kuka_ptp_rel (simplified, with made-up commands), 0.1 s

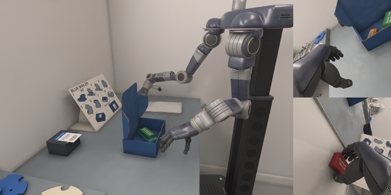R joints 23 37 21 41 34 -78 -139, 569 -349 821, 47 -6 -88, 14 99 0, 54, tips 15 12 125, 21 81 125, 4 80 126, -12 81 122, -27 82 109. L joints 27 -7 26 110 44 -79 -59, 359 369 928, 17 -3 -98, -97 14 -18, 72, tips 15 -3 125, 21 -90 126, 4 -91 125, -13 -92 121, -27 -93 108. Torso joints 696. Base. Camera 432 1014 1388, 5 -94 -35, -100 -4 -3

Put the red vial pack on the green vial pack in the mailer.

R: GRIP(45.6)
R: SET_thumb({thumb_x 0.0, thumb_y 1.0, thumb_z 0.0})
R: SET_index({index_x 0.0, index_y -1.2, index_z 0.0})
R: SET_middle({middle_x 0.0, middle_y -2.5, middle_z 0.0})
R: SET_ring({ring_x 0.0, ring_y -1.4, ring_z 0.0})
R: SET_little({little_x 0.0, little_y -1.0, little_z -0.1})
L: GRIP(72.3)
